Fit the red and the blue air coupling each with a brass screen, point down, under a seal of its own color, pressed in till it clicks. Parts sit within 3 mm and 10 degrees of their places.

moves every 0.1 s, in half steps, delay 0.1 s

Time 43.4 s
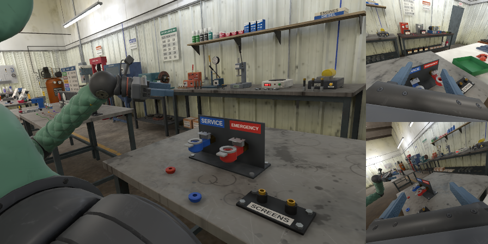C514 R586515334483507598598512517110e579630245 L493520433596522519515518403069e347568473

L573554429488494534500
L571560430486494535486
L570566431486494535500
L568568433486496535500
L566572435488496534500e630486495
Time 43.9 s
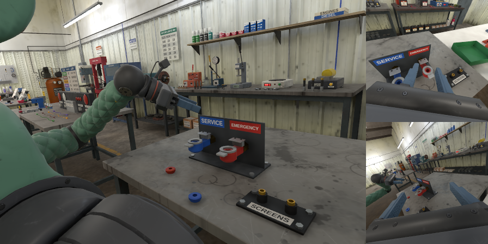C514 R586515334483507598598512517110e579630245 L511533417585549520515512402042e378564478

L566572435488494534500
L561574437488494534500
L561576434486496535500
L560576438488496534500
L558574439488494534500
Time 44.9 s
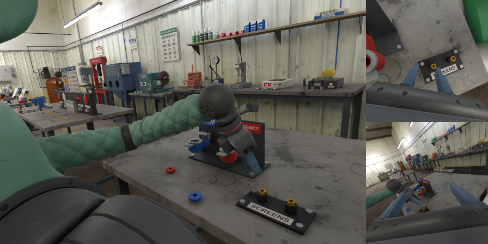C514 R586515334483507598598512517110e579629245 L543572386541591510520501402042e437565464

L515520481497498508500
L506508489
L500500494499500501500
hold
hold
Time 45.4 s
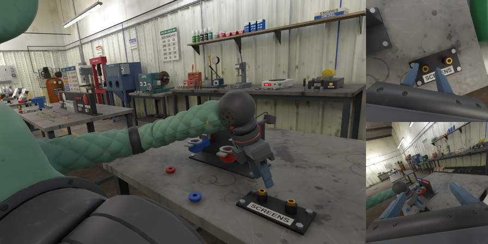C514 R585515334483507598598511517110e579629245 L547578381533594507522500402042e445567460

L497498500
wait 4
L497496500
L494494500
hold
hold
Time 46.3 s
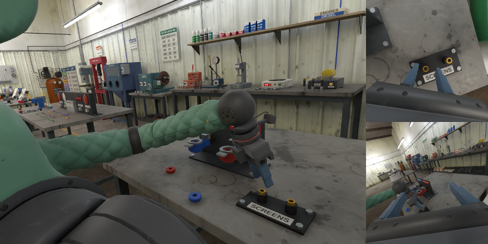C514 R586515334483507598598511517110e579629245 L547578381533594507522500402042e444567460

hold
L499512499
L497528500
L497532500500502500500
L497524500
L497514500
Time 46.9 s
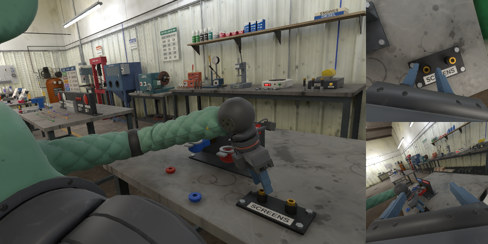C514 R586515334483507598598512517110e579629245 L547583381533594507521500402042e443570461

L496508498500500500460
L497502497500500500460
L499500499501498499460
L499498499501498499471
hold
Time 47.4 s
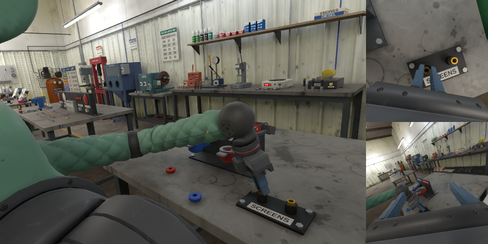C514 R586515334483507598598511517110e579629245 L547585381533594508522500402016e443571460

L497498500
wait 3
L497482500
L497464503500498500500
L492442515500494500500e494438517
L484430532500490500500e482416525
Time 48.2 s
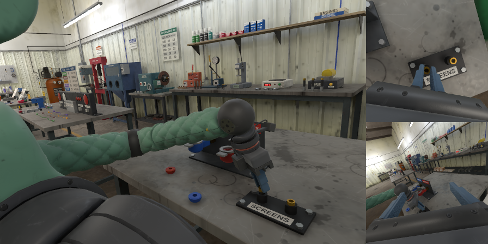C514 R586515334483507598598512517110e579629245 L547582382533594508522500402016e443569461

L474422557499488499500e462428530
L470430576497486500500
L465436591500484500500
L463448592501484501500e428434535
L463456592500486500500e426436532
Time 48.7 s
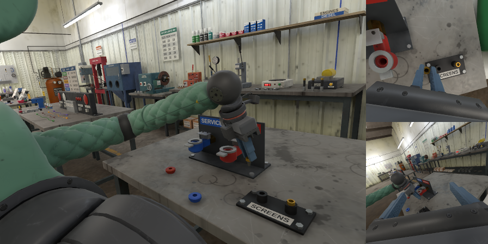C514 R585515334483507598598511517110e579629245 L541565397532594511533500405016e433553468

L465462591500486500500e427460528
L467482581500488500500e443496518
L474488566501490499500e459502512
L480504543500492500500
L488508522
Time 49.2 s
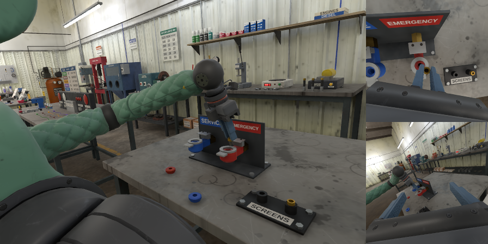C514 R585515334483507598598511517110e579629245 L534559419531594514543500410016e415544475

L493506510
hold
hold
hold
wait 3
L500514497
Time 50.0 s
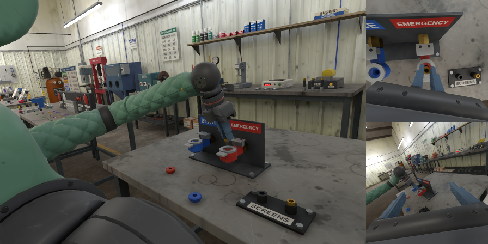C514 R586515334483507598598512517110e580629245 L532560422530594515545500411016e413545475

L500530497
L500534497
L497526500
L497516500
L497510500501500499510
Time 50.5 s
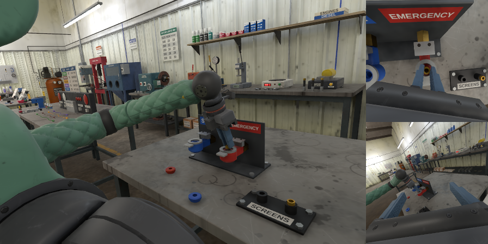C514 R586515334483507598598512517110e580629245 L533567422530594515545500411016e412549475

hold
hold
hold
hold
hold
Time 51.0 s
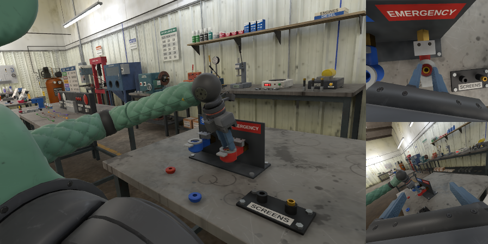C514 R586515334483507598598511517110e580629245 L533568422531594515545500411026e412550476

L503488489500502500500
L509478475500504500500
L521472453500508500500
L530474436500512500516
L538482418500514500500
L544492406500516500500
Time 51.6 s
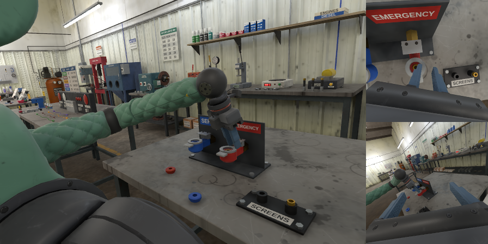C514 R586515334483507598598511517110e580629244 L537564413531594513540500408026e420547473

L545504405500516500500
L545512405500516500500
L544520409499516499500
L544528406499516499500
L541534412500516497500
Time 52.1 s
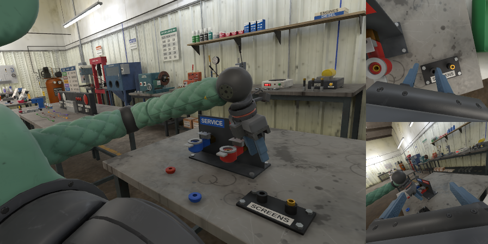C514 R586515334483507598598512517110e580629245 L549566389532594509527500404042e441547465

L538538418501516499500
L532536432500512500500
L523532448500510500500
L514524465499508499500
L508514479
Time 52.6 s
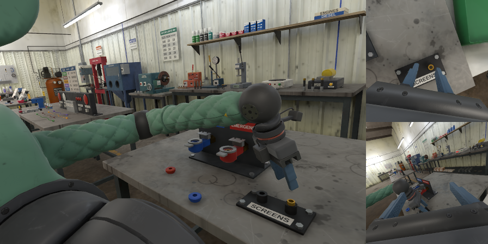C514 R586515334483507598598512517110e580629245 L559575370533594505515500401042e455551456

L503506489
hold
hold
hold
hold
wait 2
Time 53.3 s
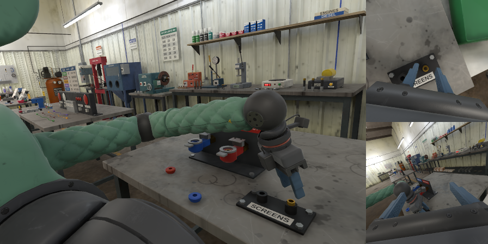C514 R586515334483507598598511517110e580629244 L560578368534594504513500401042e457552455

L497512500500502500500
L499528501
L499532501
L497524500
L499516499
L499508499501502499460
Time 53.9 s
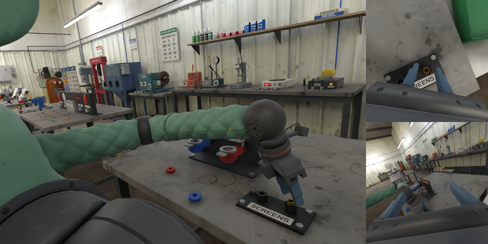C514 R586515334483507598598512517110e580629244 L560584368534594504512500401042e456556455

L499502499500500500460
L496498498500498500465
hold
hold
hold
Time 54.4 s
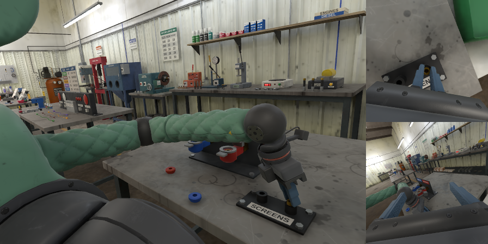C514 R586515334483507598598512517110e580629244 L560585368534594504513500401016e456556455

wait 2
L497480500
L496460504500498500500
L485438519500492500500
L472426537500488500500
L456422561500484500500
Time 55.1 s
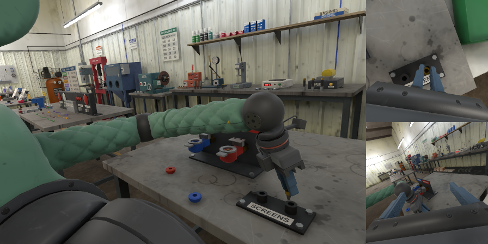C514 R586515334483507598598512517110e580629245 L559577370534594506516500401016e456553455

L445430576500482500500
L438440589500482500500
L438450592500482500500
L436458593500482500500
L436464593500482500500
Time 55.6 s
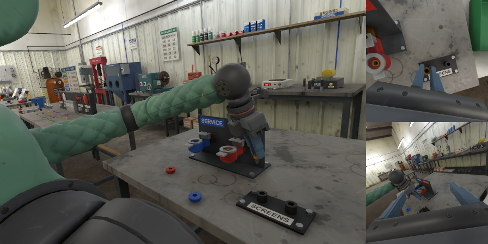C514 R585515334483507598598511517110e580629245 L545562391533594510531499405016e439545466

L432470597501482501500
L432474597501482501500
L432478597500482500500
L434484596500482500500
L432488597500482500500
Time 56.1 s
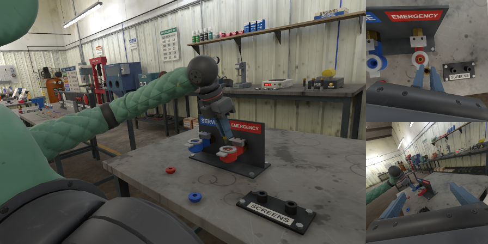C514 R586515334483507598598511517110e580629245 L528555417531594515546499411016e415542475

L432492597501482501500
L434502596501484501500
L436510593500484500500
L445516579500486500500
L454520565500486500500
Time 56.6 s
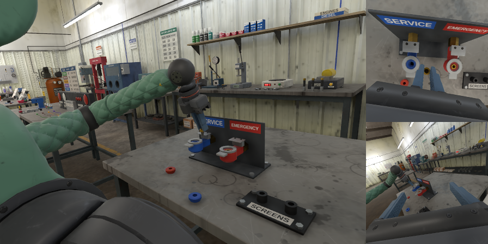C514 R586515334483507598598511517110e580629245 L512556441528594520559499419016e391545479

L469520540
L479518525500494500500
L490508510
hold
hold
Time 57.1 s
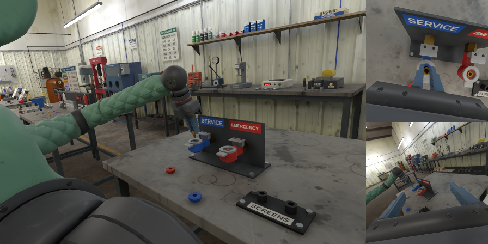C514 R586515334483507598598512517110e580630245 L507560449526594521563500423016e380548480

hold
L497498500
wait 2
L499514499
L497528497
L497532497
L497524500
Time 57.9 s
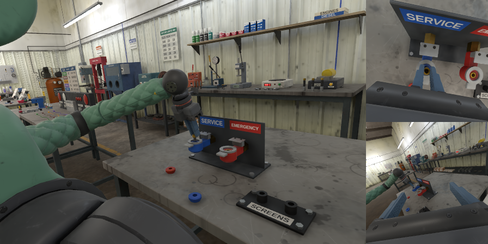C514 R586515334483507598598512517110e580630245 L507564449526594521563500423016e380550480

L499516499
L499508499501500499510
L497502497
hold
hold
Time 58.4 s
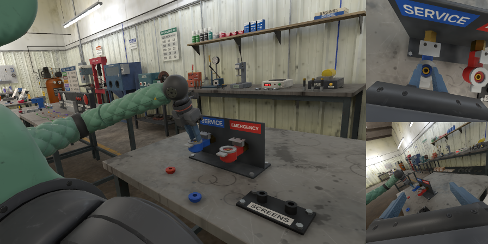C514 R586515334483507598598511517110e580630245 L507568449527594522563500423026e379552479

hold
hold
L489484497
L478470491500498500500
L454460480
L433464473499498501520
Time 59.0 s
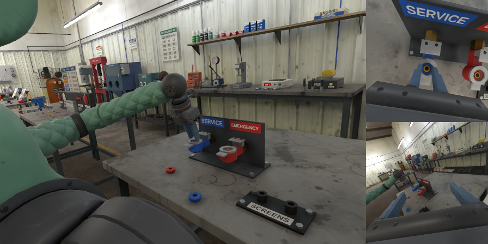C514 R586515334483507598598512517110e580630245 L505566449527594522564500423026e378551480

L415492468499496501500
L413524466499496501537
L424560470499496501500
L443578477499496501500e444540490
L462584483499496501500e458540490
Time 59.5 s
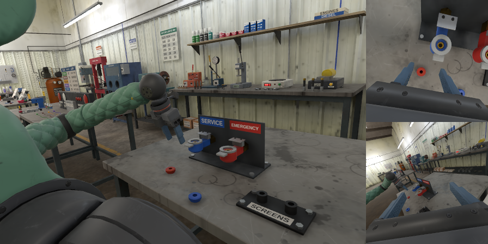C514 R585515334483507598598511517110e580630245 L487567441526594522566500425064e363552479

L476570489499498501500
L486552494499498501500
L492532497
L496512498
hold
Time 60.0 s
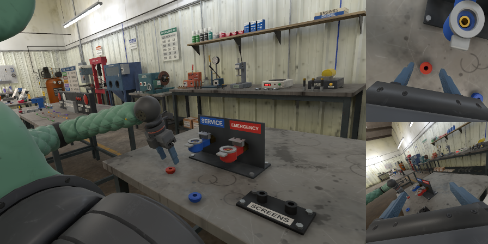C514 R586515334483507598598512517110e579630245 L481583439524595522568500426064e356560477

hold
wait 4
L500514500
L501530499
L501536499500502500500
L500526500
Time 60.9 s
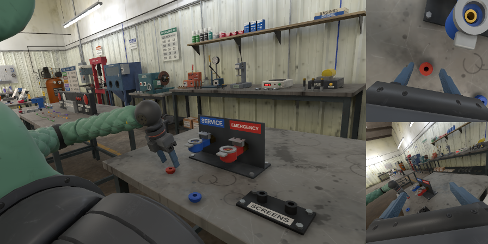C514 R586515334483507598598511517110e579630245 L482588439524595522568500426064e356563476

L497516500
L496508498500500500460
L497502500500498500460
L497500500500498500460
L499498499500498500460
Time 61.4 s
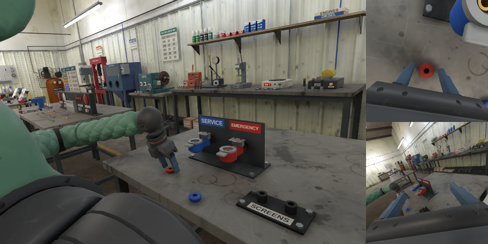C514 R586515334483507598598511517110e579630245 L482592439524595522567500426049e355565476

L497498500500500500490
L497498500500500500490
L497498500500500500490
hold
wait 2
L500482497
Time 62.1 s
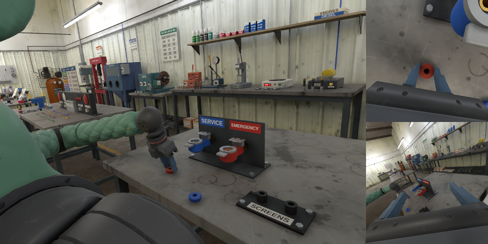C514 R586515334483507598598511517110e579630245 L482592439523595522568500426036e356565476

L502466493500502500500
L512446483500506500500
L522434471500510500500
L537422460500510500500e567462516
L548422452500510500500e587458514
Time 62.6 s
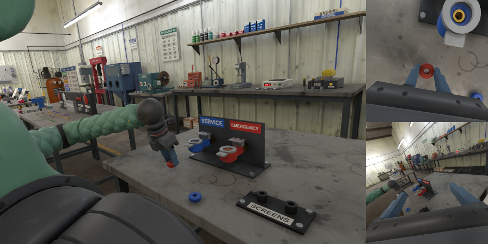C514 R586515334483507598598511517110e579630245 L484583436524595521565500424036e361560477

L560426447500512500500e597464513
L562432447500512500500e600466507
L571438447499512499500e599444503
R496494498 L578444451500512497500e595424499
L588456459501512499500e598438493
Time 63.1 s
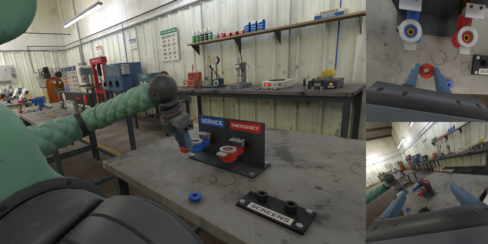C514 R586515334483507598598512517110e579629245 L500565423526595518557500418036e385548479

L593468470500512500500
L597484489499510499500
L590500505499510499500
L572512518500510497500
L553516524501508499500
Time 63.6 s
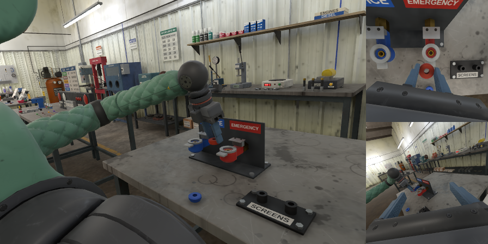C514 R586515334483507598598512517110e579629245 L524559417527595515549500413036e407539477

L535514522
L519508515501502499500
L508502506
hold
L497498500
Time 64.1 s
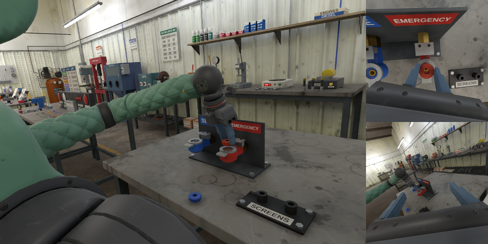C514 R586515334483507598598511517110e579629245 L533563422529595515545500411036e412541476

hold
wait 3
L497512500
L496524501
L496526501
L497514500499502499510
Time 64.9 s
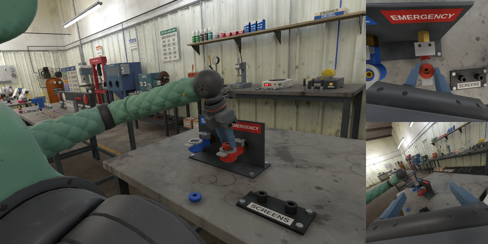C514 R586515334483507598598512517110e579629245 L533566422529595515545500411036e412543476

hold
L496500498500500500500
hold
hold
hold
L500486500
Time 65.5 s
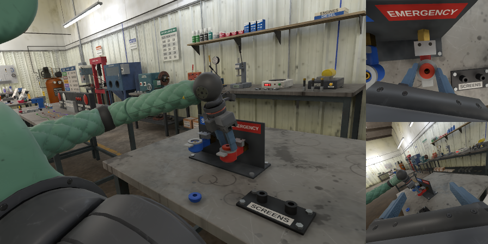C514 R586515334483507598598512517110e579629245 L533568422529595514545500411046e411545476

L501474501
L501474501
L501484501500500500468
hold
L500498500
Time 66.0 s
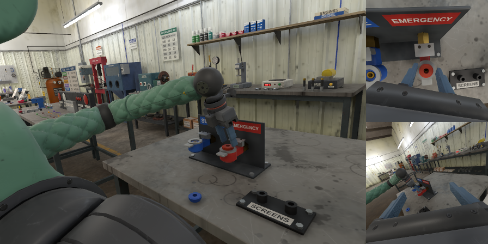C514 R586515334483507598598511517110e579629245 L533564422529595514545500411037e412543476

L497502500
L497502500
L497506500
L499508499
L499514499
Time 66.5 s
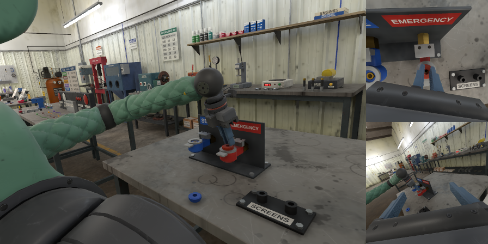C514 R586515334483507598598511517110e579629245 L534565422529595514545500411014e412543476

L499520499
L500528500
L500534500
L500538500
L500542500
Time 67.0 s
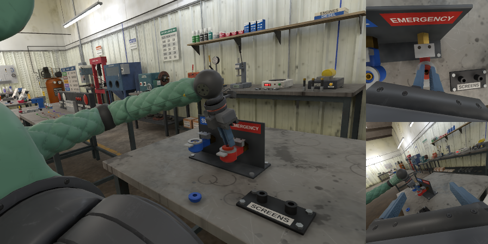C514 R585515334483507598598511517110e579629245 L534566422530594515545500411014e412544476

hold
L500544500
hold
hold
L493508493
L482478484497502503500
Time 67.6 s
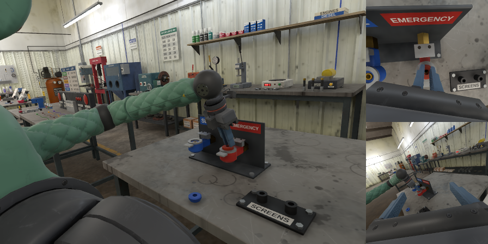C514 R585515334483507598598511517110e579630245 L534566422530594515545500411014e412544476

L459464462499504501500
L438460443500504500517
L424486428500506500500
L423514427499506501534
L426540430499506501500
